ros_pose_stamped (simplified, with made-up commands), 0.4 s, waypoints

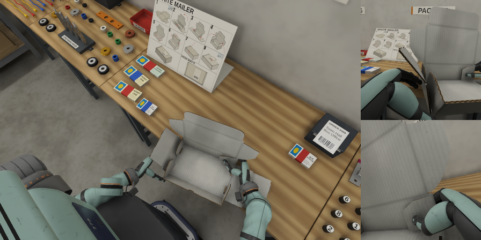R 488 -45 879, -11 93 -35, 97 18 17, 2, tips 15 36 101, 16 51 105, 4 50 104. L 310 103 882, 52 -62 -59, -83 -52 -20, 75, tips 13 5 105, 18 -82 105, 4 -83 106. Base. Camera 238 -137 1678, 29 38 -88, 69 -72 -8
right_pose: {position: {x: 0.4883, y: -0.0451, z: 0.8791}, orientation: {x: -0.486, y: -0.664, z: -0.415, w: 0.389}}
right_gripper: {position: 0.0021}
right_thumb: {thumb_x: 0.0146, thumb_y: 0.0361, thumb_z: 0.1010}
right_index: {index_x: 0.0156, index_y: 0.0514, index_z: 0.1049}
right_middle: {middle_x: 0.0042, middle_y: 0.0501, middle_z: 0.1044}
left_pose: {position: {x: 0.3095, y: 0.1031, z: 0.8815}, orientation: {x: 0.756, y: -0.472, z: 0.431, w: 0.137}}
left_gripper: {position: 0.0747}
left_thumb: {thumb_x: 0.0129, thumb_y: 0.0048, thumb_z: 0.1048}
left_index: {index_x: 0.0181, index_y: -0.0822, index_z: 0.1051}
left_middle: {middle_x: 0.0036, middle_y: -0.0829, middle_z: 0.1056}
base: {forward: 0.0000, left: 0.0000, turn_left: 0.000}

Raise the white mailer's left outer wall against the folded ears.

right_pose: {position: {x: 0.4873, y: -0.0448, z: 0.8761}, orientation: {x: -0.488, y: -0.662, z: -0.414, w: 0.390}}
right_gripper: {position: 0.0000}
right_thumb: {thumb_x: 0.0146, thumb_y: 0.0522, thumb_z: 0.0940}
right_index: {index_x: 0.0164, index_y: 0.0351, index_z: 0.0984}
right_middle: {middle_x: 0.0042, middle_y: 0.0423, middle_z: 0.1007}
left_pose: {position: {x: 0.3265, y: 0.1091, z: 0.8841}, orientation: {x: 0.768, y: -0.458, z: 0.422, w: 0.147}}
left_gripper: {position: 0.0749}
left_thumb: {thumb_x: 0.0128, thumb_y: 0.0047, thumb_z: 0.1048}
left_index: {index_x: 0.0185, index_y: -0.0818, index_z: 0.1053}
base: {forward: 0.0001, left: 0.0000, turn_left: 0.000}
